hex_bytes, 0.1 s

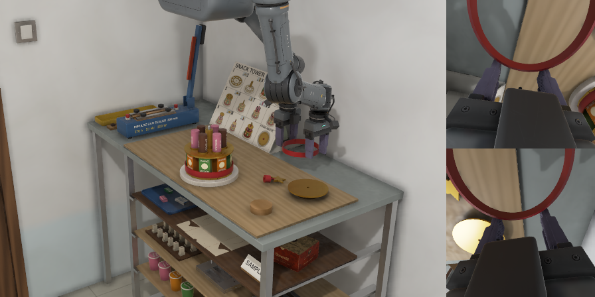R 335 830 1989, 0 100 0, 77 0 64, 60. L 241 830 2102, 0 100 1, -76 1 -64, 60. Base. Camera 935, 0 38 92, 100 -1 0

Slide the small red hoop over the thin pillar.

7FC8096EE8008008005D17FE8026EE8008008005C7800800800
